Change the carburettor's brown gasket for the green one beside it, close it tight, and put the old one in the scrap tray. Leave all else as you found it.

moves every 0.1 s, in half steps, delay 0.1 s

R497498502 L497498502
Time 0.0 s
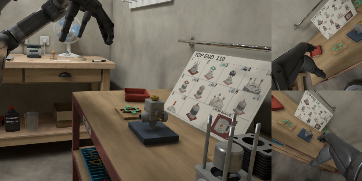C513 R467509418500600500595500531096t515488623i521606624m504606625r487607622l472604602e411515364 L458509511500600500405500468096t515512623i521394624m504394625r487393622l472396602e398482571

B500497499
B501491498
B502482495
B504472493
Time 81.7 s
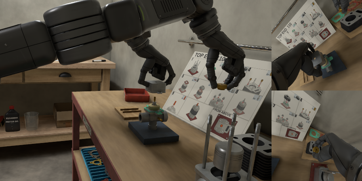C513 R557533410500600500600500509019t514529624i523563625m505564625r490543555l478542551e474505358 L518546444500600500407500463031t515484610i516422610m506455563r489458556l478458551e450513499

L498548501
L498538501e501516504
L497526500
L497518500
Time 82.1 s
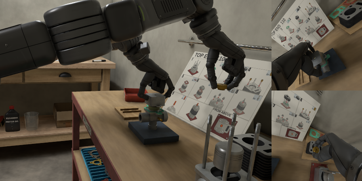C513 R558533410500600500600500509019t514529624i523563625m505564625r490543555l478542551e474505358 L519557444500600500407500464031t515484610i516422610m506455563r489458556l478458551e450518501

L499520498t501494499i501505499
L499510498t500498500i500502500
Lt500500501i500500501
Lt500501503i500499503
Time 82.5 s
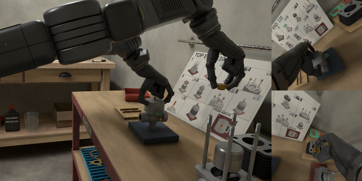C513 R558533410500600500600500509019t514529624i523563625m505564625r490543555l478542551e474505358 L519561444500600500407500464031t515485609i516422609m506455563r489458556l478458551e451520501

L497498500t499501503i500499504
Lt499502504i500498504
Lt501501503i500498504
Lt501501502i500499502
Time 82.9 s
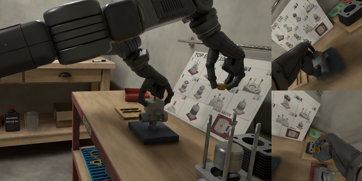C513 R557533410500600500600500509019t514529624i523563625m505564625r490543555l478542551e474505358 L518560444500600500407500464035t514487613i515420614m506455563r489458556l478458551e451520501

hold
hold
R481500512500492500500 L497476502
R465504527500482500500 L494456512
R449508539500472500500 L482458545499500498500t500502500i500499500m500501504r500500503l500501503
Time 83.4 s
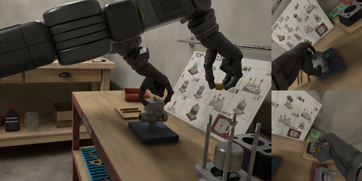C513 R555534412500600500599500514019t514529624i523563625m505565625r490543555l478542551e474505357 L518558444500600500407500464036t515487615i515418616m506455563r489458556l478458551e450519501

R441510548500466500500 L469480575496500498500i500498500m500502507r500501504
R436512555502462499500 L470502576484500495500t500502500m500502507r501503504l501502506e449520588
R436512555502462499500 L479518554471500489500t500502500m500500506r500501505e449534580
R436512552500462500500t501515496i499492498 L488526530465500487500m500499505r500501505l500500503
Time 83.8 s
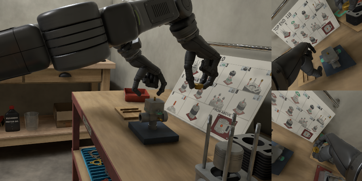C513 R543536422501600500593499538019t514529624i523563625m505564625r490543555l478542551e475506351 L513555457503600492407500464038t515489615i515417616m506458570r490460560l478460556e443519513

R436510552500462500500t501514496i499493498 L493530511465502487500r500500504l500500502
R436512552500464500500 L497530502465502487500
R438512551500464500500 L497532500465500487500r500500502l501500501
R441510548502464499500 L499536498465500487500r500500501l501500501
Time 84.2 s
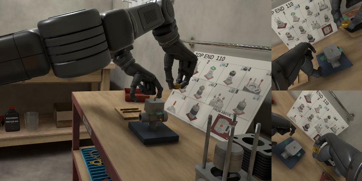C513 R528540435501600500577499564019t514529624i523562625m505564625r490543555l478542551e475509350 L513563459514592463406500465039t515491615i515417616m506456574r490460565l478460558e432532528

R445510543502468499500 L499542493466500486500
R456512534500474500500 L503552485474500490500
R468512525500482500500 L506554478486500495500e496534498
R480516513501488502500 L505544484
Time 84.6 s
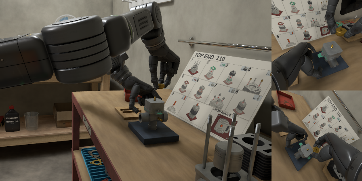C513 R520542442502600500563499577019t514529624i523562625m505564625r490543555l478542551e476511351 L514571457520583447406500465039t515491615i515417616m506456574r490460566l479461559e427541531

R486518505501494502500 L501528492499500498500
R493514501 L499520496
R496506501500498500500 L499518498
R499500498 L499518498
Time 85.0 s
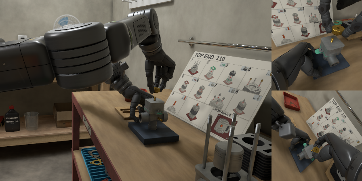C513 R518546444502600500560499580019t514529624i523562625m505564625r490543555l478542551e476514352 L514578455520582446406500465039t515491615i515417616m506456574r490460566l479461559e427544530

L499518498
Li500499501
R500500497 L499516498t498500501i499499501
hold
